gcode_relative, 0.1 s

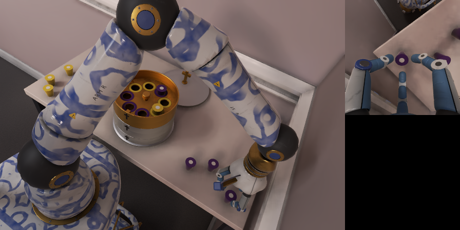R 300 -368 60, 0 -1 -100, 90 43 0, 43, tips 0 -30 147, 26 15 147, -26 15 146. Base. Camera -44 -277 664, 60 23 -77, 51 -85 14

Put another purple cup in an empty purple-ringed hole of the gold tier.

G91 G1 X0.7 Y-0.1 Z-6.4 A0.0 B0.0 C0.0 S43.4
